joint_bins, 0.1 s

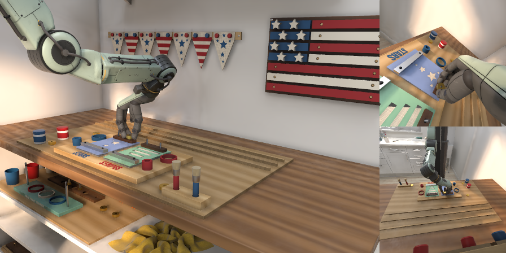R joints -18 26 61 38 -94 -98, 530 273 66, -2 2 -100, -44 90 2, 16, tips 19 38 148, 31 72 150, 8 74 150, -13 49 72. Torso joints 780. Base. Camera 192 -825 380, 45 86 -24, 89 -45 2

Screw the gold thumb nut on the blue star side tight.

128 117 145 126 142 156 4 128 128 128 128 128 128 128 128 128 128 128 126 128 128 128 128
